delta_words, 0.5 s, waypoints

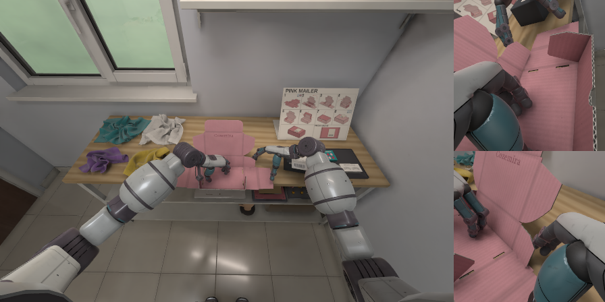R 183 707 489, -39 89 -25, -52 1 85, 119, tips 21 -14 152, 30 130 153, 5 130 154. L -49 733 458, 0 100 0, -84 0 -54, 70, tips 21 -13 153, 30 -105 154, 6 -102 154. Base. Head 1 50. Camera 1515, 0 76 65, 100 0 0

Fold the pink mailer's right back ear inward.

R left 23 up 11 near 24 tipaway 10 ccw 13 tipright 13t500500500i500499500m500500500 L left 5 down 20 near 3 tipnear 1 tipleft 2 open 1t500501500i500503500m500499500 B500500500
